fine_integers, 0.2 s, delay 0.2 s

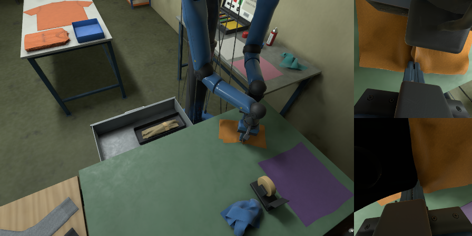R 485 -75 172, 0 0 -100, 65 76 0, 6. L 405 -9 187, 14 -12 -98, -65 -76 0, 2. Base. Camera 813 -635 1007, -56 28 -78, 43 90 2
48505,-7549,17153,10857,29453,1,637,40456,-894,18737,28805,-10601,2640,226,0,0,0

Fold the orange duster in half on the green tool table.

48433,-7623,17855,10859,29488,0,606,40483,-894,19707,28798,-10591,2506,416,6,1,1
